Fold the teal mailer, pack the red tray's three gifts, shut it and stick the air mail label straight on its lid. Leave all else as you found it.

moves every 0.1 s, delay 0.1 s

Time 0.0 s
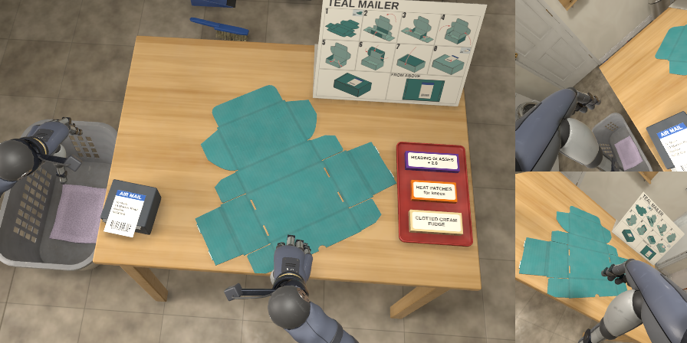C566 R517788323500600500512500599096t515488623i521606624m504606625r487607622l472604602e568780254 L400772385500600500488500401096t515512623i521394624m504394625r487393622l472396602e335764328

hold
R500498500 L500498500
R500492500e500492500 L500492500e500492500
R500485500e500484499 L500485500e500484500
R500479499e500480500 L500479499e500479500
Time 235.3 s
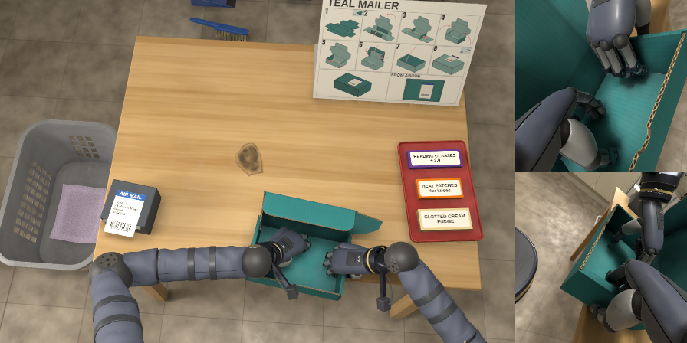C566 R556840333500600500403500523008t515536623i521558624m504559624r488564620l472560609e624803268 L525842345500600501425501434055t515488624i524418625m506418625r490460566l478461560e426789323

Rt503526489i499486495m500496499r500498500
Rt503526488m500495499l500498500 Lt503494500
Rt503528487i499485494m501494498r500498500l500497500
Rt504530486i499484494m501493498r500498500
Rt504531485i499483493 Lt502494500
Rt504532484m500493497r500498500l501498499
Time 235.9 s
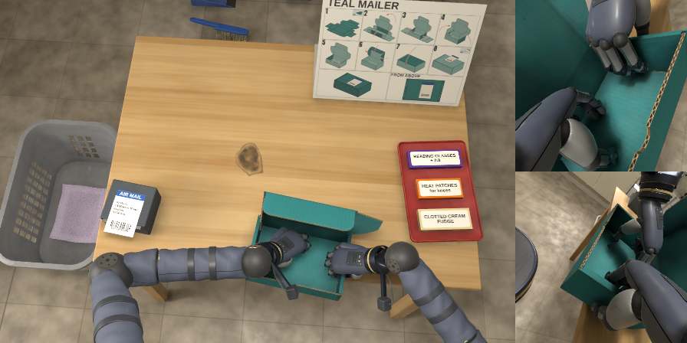C566 R556840333500600500403500523004t516537623i521555624m505556624r488561620l472557609e625803268 L525842345501600501425501434055t515489624i524418625m506418625r490460566l478461560e425789323

Rt504533483i499483492r500498500l501497499
Rt504534482i498482491r500498499l501498499 Lm501499500
Rt504535481m500493496r500497499
Rt504536480i496482491 Lt502494501
Rm500493496l500499500
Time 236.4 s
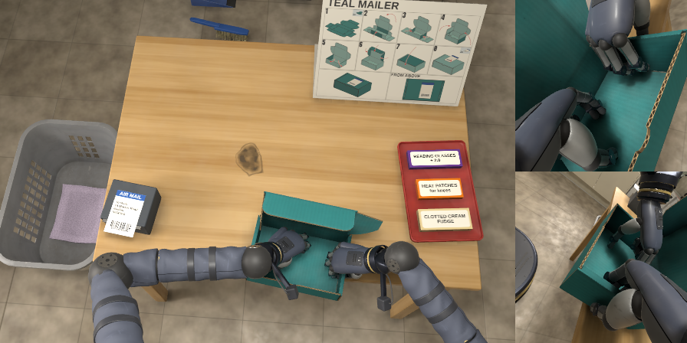C566 R556840333500600500403500523003t516537623i523555624m504556624r488558620l473556609e625803268 L525842345501600501425501433055t515488624i524418625m506418625r490460566l478461560e425789323

Rt504531484i499484492m501494497
Rt504525489i502488495m501496498r500500501l501500500
Rt503520492i502490496m501497498r500501501l501499500
R497500502t501516494i499492497m500498499 Lt503494500m500500501
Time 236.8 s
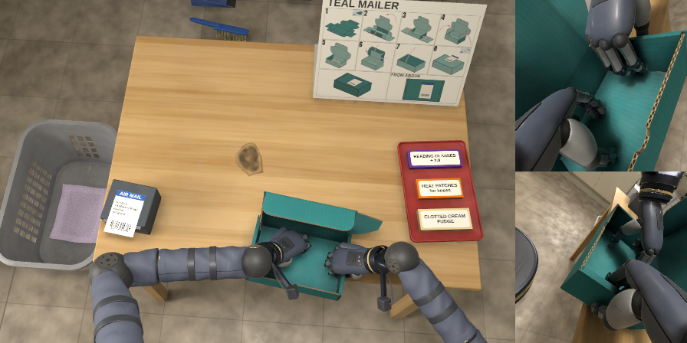C566 R556840333500600500403500523004t515537623i521555624m505556624r488557620l472556609e625803268 L525842345500600500425500434055t514488625i524418625m507417625r490460566l478461560e426789323

Rt501514495i499494497l500499500
Rt501513496i499495498m500499500 Lt503495500m500501501
R498501502t501512497
R498502502t501511497i500496499 Lt504495500
R498503502t501511497
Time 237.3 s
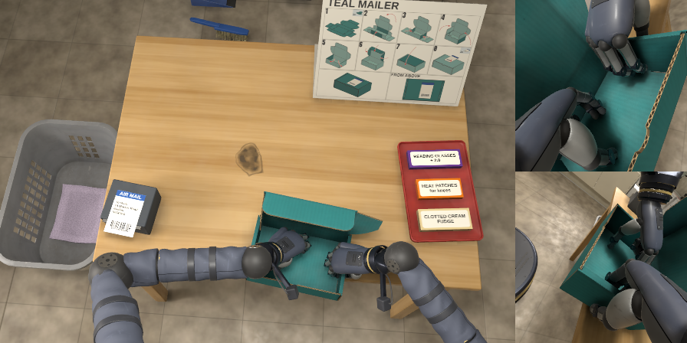C566 R556840333500600500403500523005t515535624i520555624m505556624r488558621l472556609e624803268 L525842345501600501425501434055t515488624i524418625m507418626r490460566l478461560e426789323

R498504502t501510497i500497499
R498505501
R498506501 Lm499501500
R498506502
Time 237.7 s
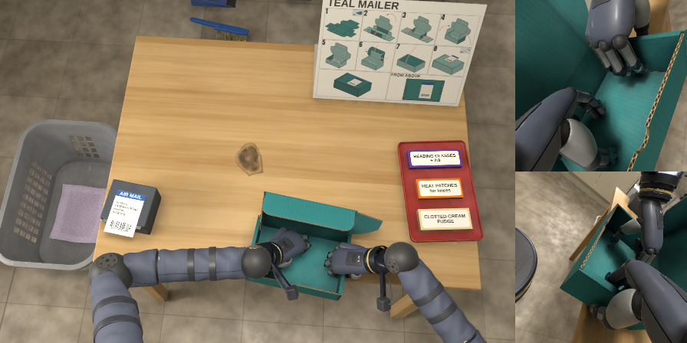C566 R556840333500600500403500523005t515535624i521555624m505556624r488558621l472556609e624803268 L525842345501600501425501434055t515488624i524418625m507418626r490460566l478461560e425789323

R498507502
hold
R498506501t500510497
R498506501 Lm500501500
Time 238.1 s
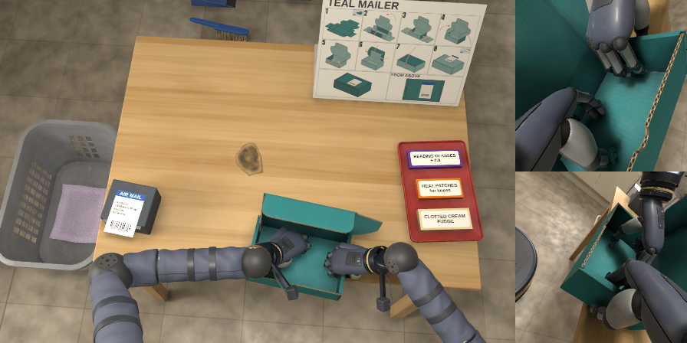C566 R556841333500600500403500523005t516535624i521555624m505556624r488558621l472556609e624804268 L525842345501600501425501434055t514488624i524418625m506418625r490460566l478461560e426789323

hold
Ri500498500 Lt505495501
hold
Rt501510497
Ri500498499 Lm500501500
Rt501509498m499500500 Lt505495500
Rt500504499i500499500m499500500
Rt500499500i500501500m500501500
Rt500498500i500502500m501502500r500502500l500502500
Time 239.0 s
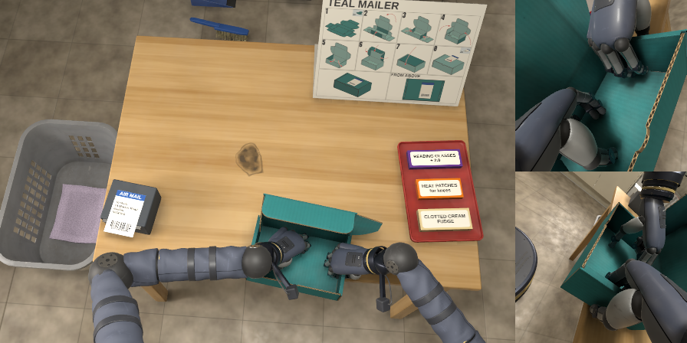C566 R556841333500600500403500523006t515534624i521555625m504556624r488558621l472556609e624804267 L525842345500600500425500434055t515488625i524418625m506418625r490460566l478461560e426789323

Rt500498500i500503500m501503500r500504500l500504500 Lt505495500
Rt500497499i500505500m500504500r500505500l500505500
Rt500491500i500512501m500510501r500510501l500514500
Rt500481499i500522500m500517501r500515501l500519500
